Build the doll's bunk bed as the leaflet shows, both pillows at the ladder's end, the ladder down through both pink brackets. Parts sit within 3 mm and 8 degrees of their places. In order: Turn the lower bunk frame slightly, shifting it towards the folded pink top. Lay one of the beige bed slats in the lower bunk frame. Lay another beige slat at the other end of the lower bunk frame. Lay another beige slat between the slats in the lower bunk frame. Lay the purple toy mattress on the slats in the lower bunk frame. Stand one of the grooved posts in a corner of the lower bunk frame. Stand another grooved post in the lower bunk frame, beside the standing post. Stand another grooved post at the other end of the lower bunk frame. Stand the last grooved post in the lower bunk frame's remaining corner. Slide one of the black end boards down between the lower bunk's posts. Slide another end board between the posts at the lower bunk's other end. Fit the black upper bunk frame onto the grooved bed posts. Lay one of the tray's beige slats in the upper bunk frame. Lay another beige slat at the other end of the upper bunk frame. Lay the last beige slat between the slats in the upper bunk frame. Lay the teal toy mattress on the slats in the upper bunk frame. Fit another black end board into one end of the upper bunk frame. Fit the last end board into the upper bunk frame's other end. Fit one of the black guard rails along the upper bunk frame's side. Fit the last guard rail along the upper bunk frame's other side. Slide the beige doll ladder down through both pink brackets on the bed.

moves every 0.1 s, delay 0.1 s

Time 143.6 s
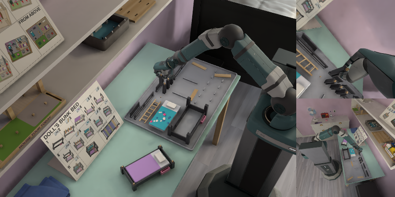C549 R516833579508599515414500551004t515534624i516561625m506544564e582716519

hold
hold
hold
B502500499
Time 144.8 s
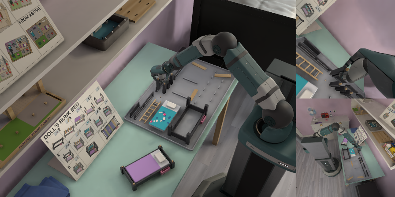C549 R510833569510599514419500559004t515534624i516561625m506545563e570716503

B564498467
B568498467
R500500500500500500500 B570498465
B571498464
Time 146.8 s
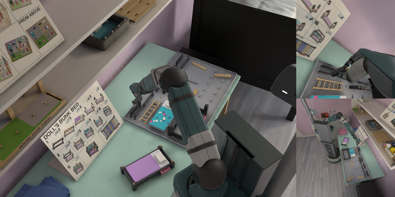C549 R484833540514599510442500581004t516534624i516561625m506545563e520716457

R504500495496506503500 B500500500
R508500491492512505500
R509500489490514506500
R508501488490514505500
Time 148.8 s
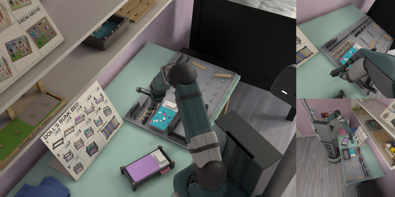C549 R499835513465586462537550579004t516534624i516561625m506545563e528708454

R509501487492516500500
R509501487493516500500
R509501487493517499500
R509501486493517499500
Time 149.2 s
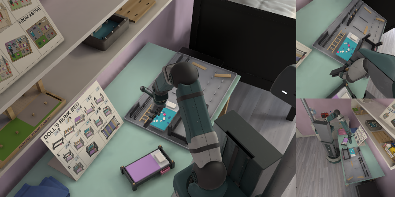C549 R503835507456582463555557561004t516534624i516561625m506545563e529707454

R508501486493516498500
R508502486493516498500
R508501486493517498500
R508501486493517497500
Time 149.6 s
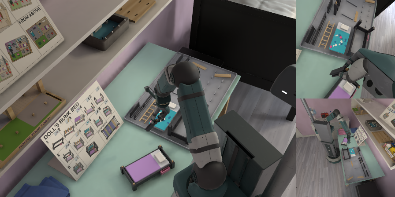C549 R506836501449579467569561539004t516534624i516561625m506545563e530706453

R508501486493516497500
R508501486493516497500
R508500486493516496500
R508501485494516496500
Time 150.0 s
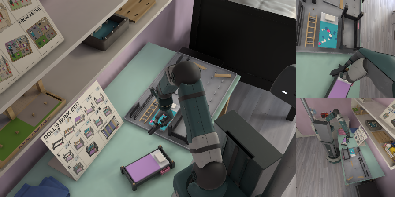C549 R509836495445579473579560514004t516534624i516561625m506545563e531705452

R508501485494516495500
R508501486494517495500
R507501486494516494500
R507501485494516494500
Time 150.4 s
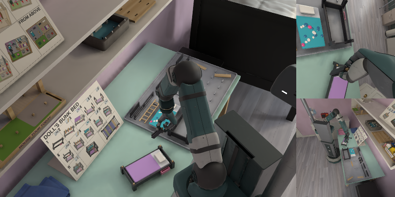C549 R513837489445581479584554489004t516534624i516561625m506545563e531704452

R507500485494516493500
R507500485494516493500
R507500485494515493500
R507501485494515492500
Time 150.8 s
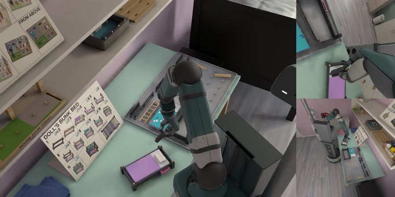C549 R516837483450585485583543464004t516534624i516561625m506545563e531704452

R507501485494515492500
R507501486495515491500
R507500486495515491500
R506500485495514490500
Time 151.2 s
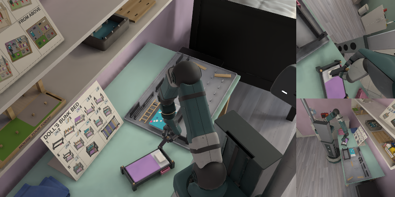C549 R520837476458590489577529443004t516534624i516561625m506545563e531704452

R506500485495514490500
R507501485495514489500
R507501485495514489500
R506501486496513489500
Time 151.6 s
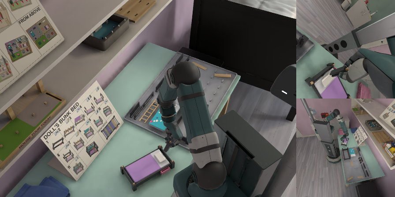C549 R523838470471595490566512426004t516534624i516561625m506545563e529706453

R506501486496513488500
R506504486496512488500
R505513489497510491500
R504520493498507493500
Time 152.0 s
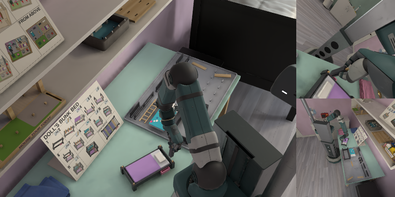C549 R526841464485598489553499415004t516534624i516561625m506545563e528709455

R502515496
hold
hold
R500500500
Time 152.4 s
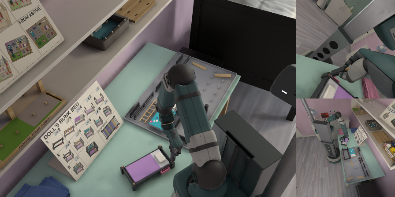C549 R527844463487598488550496414004t516534624i516561625m506545563e527713457

hold
hold
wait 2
R500500501
hold
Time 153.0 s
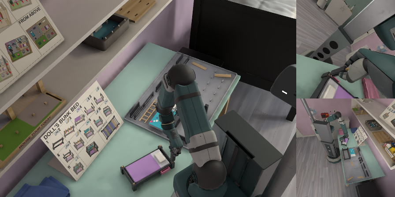C549 R527845463487598488550496414004t516534624i516561625m506545563e527713457

hold
hold
R500503499
R500506499500499501500
R499506500
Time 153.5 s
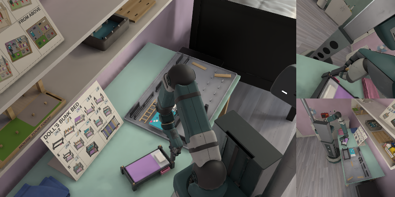C549 R527846463487598488550496414004t516534624i516561625m506545563e527714458

R500505500
R500506499
R500506500
R500507500
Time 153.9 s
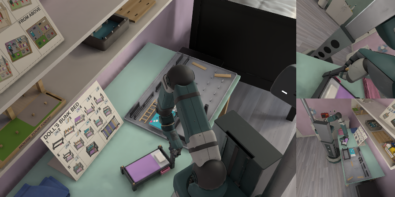C549 R526848463487598488551496414004t516534624i516561625m506545563e526716459

R500507500
hold
hold
Rt501510497i501490497
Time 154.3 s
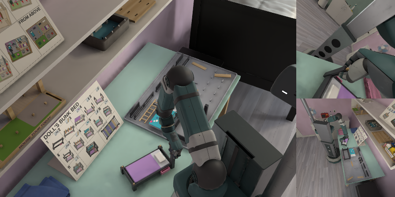C549 R526850463487598488551496414005t515534624i515561625m506545563e526717460

Rt500503499i500496499
Rt500499500i500501500
Rt500497500i500503500
Rt500495500i500505500
Rt500492500i500507500m500499505
Ri500505500m500499504
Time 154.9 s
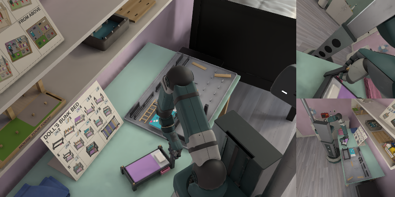C549 R526850463487598488551496414012t515528624i515566625m506545563e526717460

Rm500499508
R500498500m500499507
R500489500m500500503
R500477500m500500502
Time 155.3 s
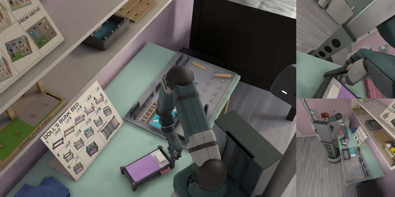C549 R526848463487598488551497414017t515524624i516569625m506543572e526716459

R500465500m500500502
R500461500m500500502
R500475499m500500502
hold
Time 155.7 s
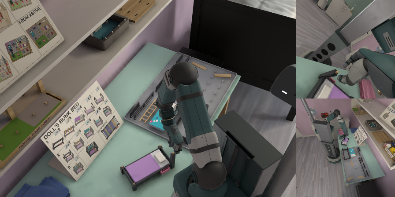C549 R526835463486598489551497414017t515524624i516569625m506543573e529705452

hold
R500500501
hold
B497500501
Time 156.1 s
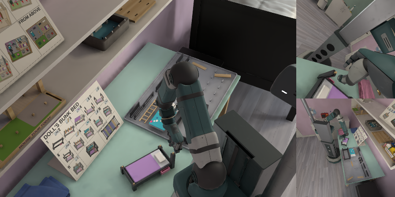C549 R526835463487598488551497414017t515524624i516569625m506543574e529705452

B491500503
B484500506
B477500508
B470500510
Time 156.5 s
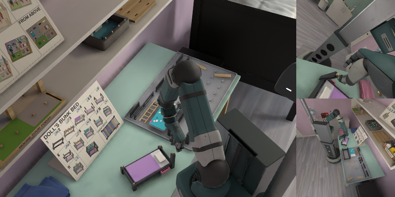C549 R530835466487598488552497415017t515524624i516569625m506543574e533705455

R500500500 B464500513
B459499515
B454499517
B448499517
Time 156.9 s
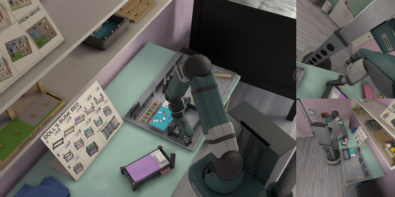C549 R542835475488598487556497417017t515524624i516569625m506543574e545705464

B444499519
B440499521
B436499522
B433499524
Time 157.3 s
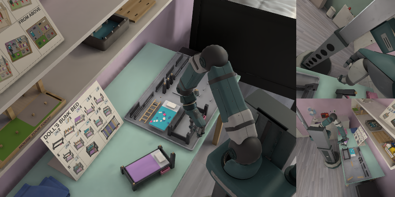C549 R558835488488598487561497421017t515524624i516569625m506543574e562705478

B431498525
B429498526
B427498525
B427498525
